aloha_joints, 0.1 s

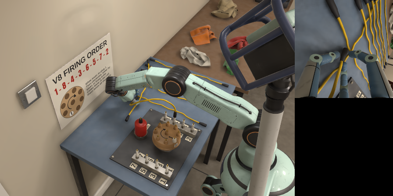R joints -5 58 53 140 -73 -10, 620 -97 847, -8 -62 -78, -83 -39 39, 28, tips 0 -21 146, 20 11 146, -20 11 146. Torso joints 239. Base. Camera -7 830 1904, 37 -63 -69, -86 -52 1
[-0.086, 1.017, 0.931, 2.438, -1.282, -0.168, 0.20, 0.000, -0.021, 0.146, 0.020, 0.011, 0.146, -0.020, 0.011, 0.146, 0.239, 0.000, 0.000, 0.000]

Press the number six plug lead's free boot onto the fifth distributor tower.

[-0.079, 1.033, 0.925, 2.430, -1.274, -0.161, 0.10, 0.000, -0.015, 0.144, 0.011, 0.006, 0.142, -0.010, 0.005, 0.142, 0.239, 0.000, 0.000, 0.000]
